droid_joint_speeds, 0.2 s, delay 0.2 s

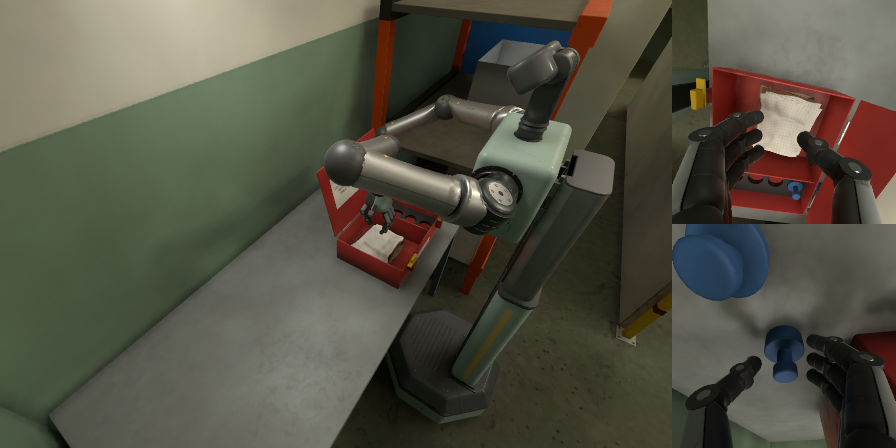R joints 84 30 -122 61 -42 28 -48, 636 -207 44, 0 37 -93, -100 1 0, 51, tips 0 -35 145, 23 34 146, 0 34 146, -23 34 146. L joints 115 35 -116 132 -69 8 12, 394 146 235, 0 0 -100, 99 14 0, 39, tips 0 24 145, 23 -31 147, 0 -33 146, -23 -30 146. Torso joints 813. Base. Camera 33 907 1016, 42 -59 -69, -82 -57 -1

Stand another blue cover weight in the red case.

[0.00, 0.00, 0.00, 0.00, 0.00, 0.00, 0.00, 0.79, 0.000, 0.041, -0.012, 0.000, 0.000, 0.000, 0.000, -0.031, -0.012, 0.000, 0.000, 0.000, 0.00, 0.00, 0.00, 0.00, 0.00, 0.00, 0.00, 0.69, 0.000, 0.000, 0.000, 0.000, 0.000, 0.000, 0.000, 0.000, 0.000, 0.000, 0.000, 0.000, 0.000, 0.000, 0.000, 0.00]
